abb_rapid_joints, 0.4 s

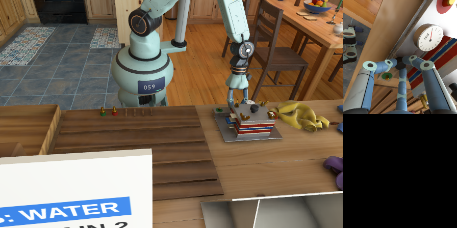R joints -41 34 115 -44 24 92, 372 280 51, 23 -7 -97, 95 -18 24, 18, tips 0 -16 144, 17 5 147, -10 15 146. Torso joints 278. Base. Camera 1040 -329 681, -70 32 -63, 38 92 5
MoveAbsJ [-41.1,33.6,114.9,-44.4,24.2,92.3], vmax, fine, tool0;
g_MoveTo 18.2;
Set_thumb [0.0,-15.6,144.2];
Set_index [17.3,4.9,146.7];
Set_middle [-10.3,14.5,146.2];
Set_torso [278.5];
Set_base [0.0,0.0,0.0];

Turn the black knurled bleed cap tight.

MoveAbsJ [-41.2,33.6,115.3,-46.7,23.9,123.9], vmax, fine, tool0;
g_MoveTo 14.4;
Set_thumb [0.0,6.0,132.6];
Set_index [-19.3,-2.5,123.5];
Set_middle [11.2,-17.3,120.1];
Set_base [-0.1,0.1,0.0];
